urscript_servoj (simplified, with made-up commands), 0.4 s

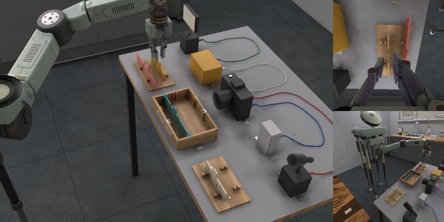R joints -68 101 83 69 82 101 77, 745 328 101, 0 -1 -100, -99 -16 1, 20. Torso joints 583. Camera 453 -882 1029, 19 69 -70, 97 -25 2
servoj([-1.1833, 1.7651, 1.4429, 1.2102, 1.4234, 1.7611, 1.3519])
rq_move(212)
set_torso([0.583])

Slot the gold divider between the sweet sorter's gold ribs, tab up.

servoj([-1.1858, 1.7585, 1.4480, 1.2197, 1.4295, 1.7522, 1.3467])
rq_move(211)
